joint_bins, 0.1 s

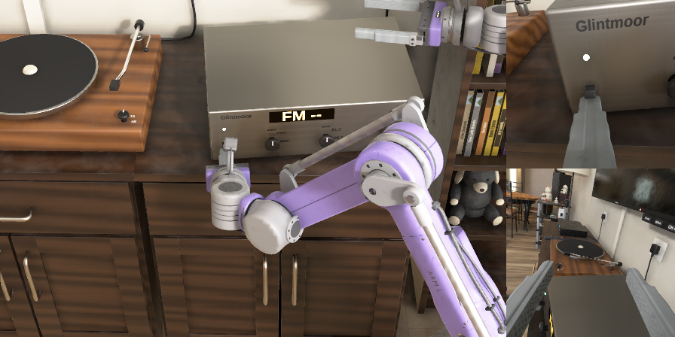R joints 12 -23 94 100 43 72, 466 -116 324, 86 50 -7, 51 -86 9, 80. L joints 9 25 127 76 46 92, 610 114 39, 74 -58 -34, -62 -78 0, 0. Torso joints 119. Camera -358 914 1178, 54 -49 -69, -68 -73 -2

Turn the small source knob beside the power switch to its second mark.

128 128 128 128 128 128 255 129 127 129 129 128 129 4 128
